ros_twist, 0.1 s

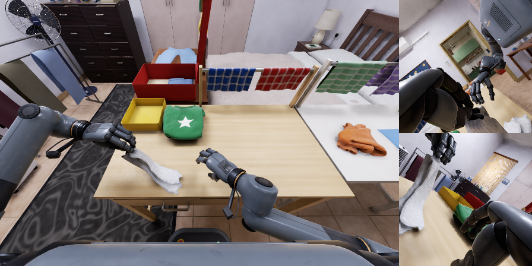R 364 -24 860, 36 32 -88, 67 56 48, 50, tips 17 14 124, 27 80 125, 6 80 125, -16 80 121. L 389 244 953, -6 -64 -77, 7 76 -64, 0, tips 17 -47 120, 24 -58 125, 6 -57 125, -13 -50 121. Base. Head 0 50. Camera 127 0 1350, 64 0 -77, 0 -100 0

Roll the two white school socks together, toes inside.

right_twist: {linear: {x: 0.000, y: 0.000, z: 0.000}, angular: {x: 0.00, y: 0.00, z: 0.00}}
right_gripper: {position: 0.050}
right_thumb: {thumb_x: 0.000, thumb_y: 0.000, thumb_z: 0.000}
right_index: {index_x: 0.000, index_y: 0.000, index_z: 0.000}
right_middle: {middle_x: 0.000, middle_y: 0.000, middle_z: 0.000}
right_ring: {ring_x: 0.000, ring_y: 0.000, ring_z: 0.000}
left_twist: {linear: {x: -0.008, y: 0.034, z: -0.052}, angular: {x: 0.26, y: 0.00, z: 0.17}}
left_gripper: {position: 0.000}
left_thumb: {thumb_x: 0.000, thumb_y: 0.000, thumb_z: 0.000}
left_index: {index_x: 0.000, index_y: 0.000, index_z: 0.000}
left_middle: {middle_x: 0.000, middle_y: 0.000, middle_z: 0.000}
left_ring: {ring_x: 0.000, ring_y: 0.000, ring_z: 0.000}
cmd_vel: {linear: {x: 0.000, y: 0.000}, angular: {z: 0.00}}
head: {pan: 0.00, tilt: 0.00}
